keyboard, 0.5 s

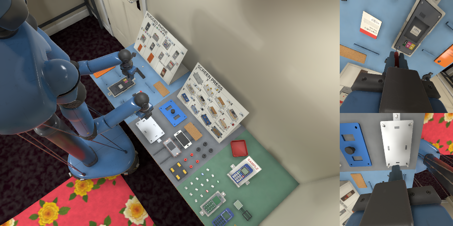R -140 1271 530, 0 100 -1, -68 0 -73, 0. L -257 1310 834, -1 100 1, -83 -1 56, 14. Base. Camera 1407, 0 92 40, 100 0 0

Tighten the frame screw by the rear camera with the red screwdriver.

L> a2 w2 e20 x13
